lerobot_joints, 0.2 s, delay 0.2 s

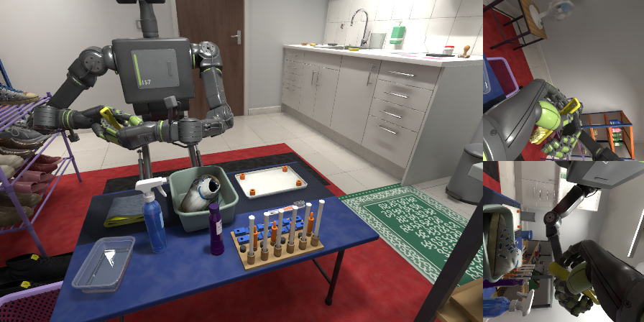R joints -4 48 0 125 120 -54 -120, 379 -144 342, 68 61 -40, -50 79 37, 37, tips 15 21 124, 21 73 125, 4 73 125, -12 74 122, -27 75 109. L joints 47 -1 -34 66 111 -74 40, 447 -148 413, -75 -61 26, -53 78 32, 17, tips 17 -30 125, 21 -63 127, 4 -61 126, -12 -56 121, -27 -55 109. Torso joints 218. Base. Camera 1190 -15 631, -84 28 -47, 32 95 0
{"right_j1.pos": -4.4, "right_j2.pos": 48.3, "right_j3.pos": -0.1, "right_j4.pos": 124.7, "right_j5.pos": 119.8, "right_j6.pos": -54.2, "right_j7.pos": -120.0, "right_grip.pos": 38, "right_thumb_x.pos": 14.7, "right_thumb_y.pos": 21.2, "right_thumb_z.pos": 124.4, "right_index_x.pos": 21.0, "right_index_y.pos": 73.2, "right_index_z.pos": 125.3, "right_middle_x.pos": 4.0, "right_middle_y.pos": 72.6, "right_middle_z.pos": 124.9, "right_ring_x.pos": -12.4, "right_ring_y.pos": 73.6, "right_ring_z.pos": 121.8, "right_little_x.pos": -27.5, "right_little_y.pos": 74.9, "right_little_z.pos": 109.4, "left_j1.pos": 46.7, "left_j2.pos": -0.6, "left_j3.pos": -34.2, "left_j4.pos": 65.7, "left_j5.pos": 110.9, "left_j6.pos": -74.3, "left_j7.pos": 40.3, "left_grip.pos": 18, "left_thumb_x.pos": 17.4, "left_thumb_y.pos": -30.2, "left_thumb_z.pos": 124.8, "left_index_x.pos": 20.5, "left_index_y.pos": -63.3, "left_index_z.pos": 126.6, "left_middle_x.pos": 3.9, "left_middle_y.pos": -60.8, "left_middle_z.pos": 126.3, "left_ring_x.pos": -12.1, "left_ring_y.pos": -55.9, "left_ring_z.pos": 121.4, "left_little_x.pos": -27.2, "left_little_y.pos": -54.6, "left_little_z.pos": 109.2, "t1.pos": 218.3, "forward.pos": 0.0, "left.pos": 0.0, "turn_left.pos": 0.0}

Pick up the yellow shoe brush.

{"right_j1.pos": -3.3, "right_j2.pos": 47.7, "right_j3.pos": -1.4, "right_j4.pos": 124.1, "right_j5.pos": 119.0, "right_j6.pos": -53.9, "right_j7.pos": -120.1, "right_grip.pos": 38, "right_thumb_x.pos": 14.5, "right_thumb_y.pos": 21.7, "right_thumb_z.pos": 123.9, "right_index_x.pos": 21.0, "right_index_y.pos": 73.2, "right_index_z.pos": 125.2, "right_middle_x.pos": 4.1, "right_middle_y.pos": 72.7, "right_middle_z.pos": 124.9, "right_ring_x.pos": -12.4, "right_ring_y.pos": 73.7, "right_ring_z.pos": 121.7, "right_little_x.pos": -27.4, "right_little_y.pos": 74.9, "right_little_z.pos": 109.4, "left_j1.pos": 46.7, "left_j2.pos": -0.6, "left_j3.pos": -34.2, "left_j4.pos": 65.8, "left_j5.pos": 110.8, "left_j6.pos": -74.3, "left_j7.pos": 40.3, "left_grip.pos": 2, "left_thumb_x.pos": 19.1, "left_thumb_y.pos": -54.3, "left_thumb_z.pos": 116.7, "left_index_x.pos": 20.0, "left_index_y.pos": -47.2, "left_index_z.pos": 121.4, "left_middle_x.pos": 4.0, "left_middle_y.pos": -52.5, "left_middle_z.pos": 122.3, "left_ring_x.pos": -12.1, "left_ring_y.pos": -56.1, "left_ring_z.pos": 121.0, "left_little_x.pos": -27.2, "left_little_y.pos": -54.5, "left_little_z.pos": 109.2, "t1.pos": 218.3, "forward.pos": 0.1, "left.pos": 0.0, "turn_left.pos": 0.0}
